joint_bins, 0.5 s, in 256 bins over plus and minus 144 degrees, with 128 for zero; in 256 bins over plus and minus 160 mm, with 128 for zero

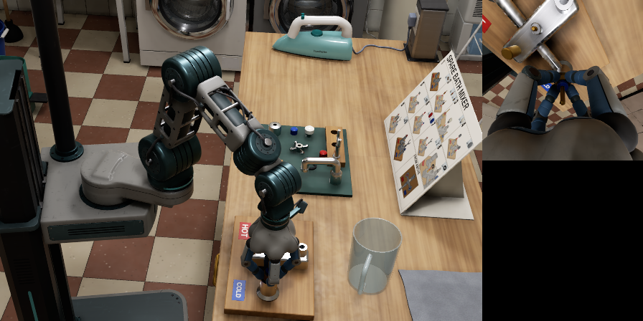R joints 23 30 11 113 0 56 39, 414 -340 90, 0 0 -100, -6 -100 0, 20, tips 0 -19 157, 19 0 157, 0 20 157, -19 0 157. Torso joints 579. Base. Camera 186 -1317 1221, 12 77 -63, 99 -13 3

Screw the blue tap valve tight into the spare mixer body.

122 137 130 125 128 129 180 8 128 128 128 128 128 128 128 128 128 128 128 128 128 128 128 128
